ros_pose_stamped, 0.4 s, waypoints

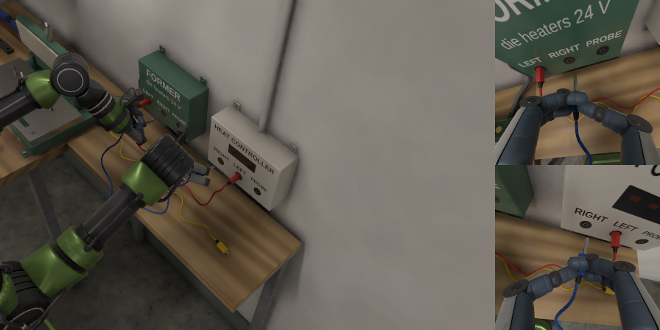R 609 -184 130, 64 -8 -76, 23 -93 29, 0, tips 0 -8 126, 12 -3 127, -12 14 131. L 609 18 134, 64 7 -76, -24 -93 -29, 0, tips 0 8 126, 12 4 126, -12 -14 131. Base. Camera 135 -649 961, 53 37 -76, 68 -72 12
right_pose: {position: {x: 0.6094, y: -0.1842, z: 0.1301}, orientation: {x: 0.924, y: 0.162, z: 0.331, w: 0.099}}
right_gripper: {position: 0.0000}
right_thumb: {thumb_x: 0.0000, thumb_y: -0.0076, thumb_z: 0.1259}
right_index: {index_x: 0.0115, index_y: -0.0034, index_z: 0.1268}
right_middle: {middle_x: -0.0115, middle_y: 0.0142, middle_z: 0.1314}
left_pose: {position: {x: 0.6089, y: 0.0181, z: 0.1337}, orientation: {x: -0.924, y: 0.165, z: -0.331, w: 0.099}}
left_gripper: {position: 0.0000}
left_thumb: {thumb_x: 0.0000, thumb_y: 0.0081, thumb_z: 0.1265}
left_index: {index_x: 0.0115, index_y: 0.0039, index_z: 0.1262}
left_middle: {middle_x: -0.0115, middle_y: -0.0137, middle_z: 0.1311}
base: {forward: 0.0000, left: 0.0000, turn_left: 0.000}

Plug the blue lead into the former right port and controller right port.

right_pose: {position: {x: 0.6131, y: -0.1844, z: 0.1234}, orientation: {x: 0.924, y: 0.172, z: 0.330, w: 0.093}}
right_thumb: {thumb_x: 0.0000, thumb_y: -0.0056, thumb_z: 0.1269}
right_index: {index_x: 0.0115, index_y: -0.0044, index_z: 0.1268}
right_middle: {middle_x: -0.0115, middle_y: 0.0012, middle_z: 0.1224}
left_pose: {position: {x: 0.6135, y: 0.0175, z: 0.1262}, orientation: {x: -0.923, y: 0.176, z: -0.330, w: 0.093}}
left_thumb: {thumb_x: 0.0000, thumb_y: -0.0079, thumb_z: 0.1139}
left_index: {index_x: 0.0115, index_y: 0.0114, index_z: 0.1206}
left_middle: {middle_x: -0.0115, middle_y: 0.0048, middle_z: 0.1204}
